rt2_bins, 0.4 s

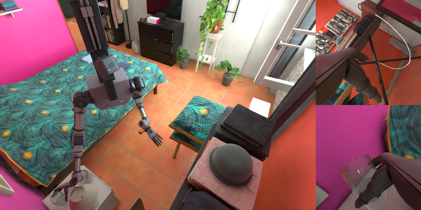R 393 -638 87, 65 -56 -52, -62 -78 7, 96, tips 15 -13 123, 26 106 124, 5 107 125, -16 107 122, -40 102 103. L 333 254 233, 58 39 -71, -78 5 -62, 96, tips 15 12 123, 26 -105 124, 5 -106 125, -16 -106 122, -40 -102 103. Base. Camera 1028 -32 1531, -63 27 -73, 41 91 -1

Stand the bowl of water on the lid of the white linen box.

0 103 148 148 128 128 128 0 128 128 128 128 127 128 128 128 128 128 128 128 128 128 128 128 128 128 128 128 128 0 128 128 128 128 128 128 128 128 128 128 128 128 128 128 128 128 128 128
